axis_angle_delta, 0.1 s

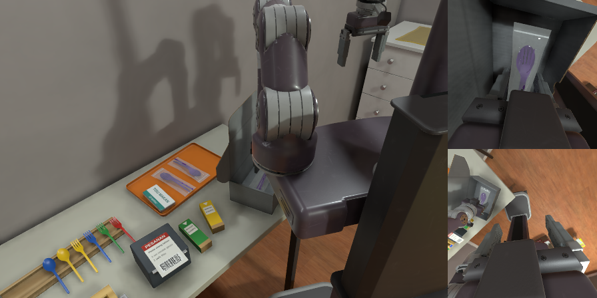R 326 -128 426, 0 0 -100, 0 -100 0, 94. L 322 131 73, -1 0 -100, -64 -76 0, 53. Base. Camera -445 404 796, 78 -14 -61, -21 -98 -5

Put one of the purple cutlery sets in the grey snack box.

right position: 0.0 0.0 0.0
left position: 0.2 0.3 -3.4; rotation: -0.02 -0.97 0.24 0.3; gripper: 5.1
base: 0.0 0.0 0.0
